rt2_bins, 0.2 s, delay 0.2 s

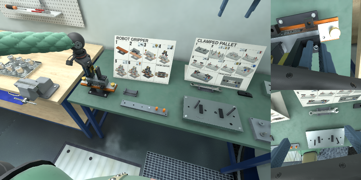R 860 -348 1329, 0 0 -100, 0 -100 0, 110. L 690 400 1014, 0 0 -100, 51 86 0, 14. Base. Head 8 49. Camera 142 12 1554, 64 10 -76, 15 -99 0

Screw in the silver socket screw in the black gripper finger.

0 128 128 128 128 128 128 0 128 128 128 128 128 204 223 128 128 128 128 128
